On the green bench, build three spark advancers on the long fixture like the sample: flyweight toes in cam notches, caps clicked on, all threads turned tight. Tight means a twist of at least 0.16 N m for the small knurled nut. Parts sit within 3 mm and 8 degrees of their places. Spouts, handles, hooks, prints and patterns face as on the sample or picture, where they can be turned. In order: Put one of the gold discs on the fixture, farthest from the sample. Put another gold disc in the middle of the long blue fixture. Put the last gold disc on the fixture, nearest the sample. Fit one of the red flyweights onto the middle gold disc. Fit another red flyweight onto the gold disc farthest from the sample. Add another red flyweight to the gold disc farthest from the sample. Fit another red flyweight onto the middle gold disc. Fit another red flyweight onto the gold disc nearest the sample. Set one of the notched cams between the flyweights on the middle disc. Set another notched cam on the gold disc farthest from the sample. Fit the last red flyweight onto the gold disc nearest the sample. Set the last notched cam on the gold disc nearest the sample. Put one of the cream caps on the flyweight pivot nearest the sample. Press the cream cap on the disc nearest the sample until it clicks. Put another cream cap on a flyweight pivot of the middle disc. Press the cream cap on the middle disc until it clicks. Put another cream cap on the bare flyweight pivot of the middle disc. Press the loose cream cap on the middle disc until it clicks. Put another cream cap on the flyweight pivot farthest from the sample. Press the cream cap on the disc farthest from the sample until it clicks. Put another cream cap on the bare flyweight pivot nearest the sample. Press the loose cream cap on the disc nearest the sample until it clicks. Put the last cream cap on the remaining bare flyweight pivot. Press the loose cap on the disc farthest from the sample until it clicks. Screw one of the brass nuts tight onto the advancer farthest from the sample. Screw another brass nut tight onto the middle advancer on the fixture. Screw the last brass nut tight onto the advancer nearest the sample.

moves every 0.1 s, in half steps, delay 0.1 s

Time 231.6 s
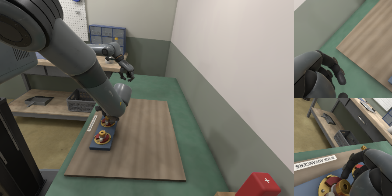C530 R463615391498600502446497584016t517523608i526569609m506543574r487540567e451505318 L476600477501600500403501524005t517469607i525438609m506457574r487460567e364559493

R502502500
hold
hold
hold
hold
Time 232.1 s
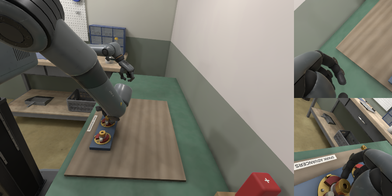C530 R463616391498600502446497584016t517524608i526569609m506543574r487540567e452505318 L476600477500600500403500524005t517469607i525438609m506457574r487460567e364559493

Ri500497500
R500500502499500498500t500503500i499495500
Ri499495500
R498500500500500500500t500504500i499495500
Rt500499500i500499499
Rt501505498i500494497m500500499r500500498
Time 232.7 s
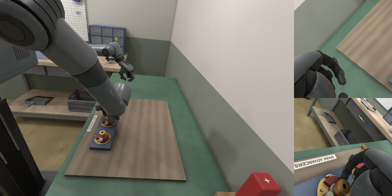C530 R463616391499600502446498584011t517526608i525564610m506543574r487540567e452505318 L476600477500600500403500524005t517469607i525438609m506457574r487460567e364559493

R500502500500508500500t502512495i499488493m500500497r500500497
R500500500500516500500t502517493i499484491
R500498498500518500500t502515494m500500497r500500497
R500498498500516500500t503516494i499483491m500500497r500500497
R502498500500510500500m500500497r500500497
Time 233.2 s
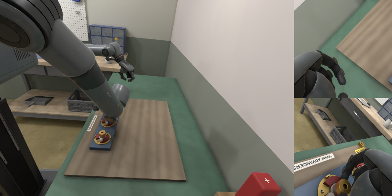C530 R463616391498600502454498589008t516528607i525563608m506543571r487540563e451505316 L476600477500600500403500524005t517469607i525438609m506457574r487460567e364559493

Rm500500497r500500497
Rm500500497r500500497
hold
R502498500500502500500t505516493m500500497r500501498
R502498500500514500500
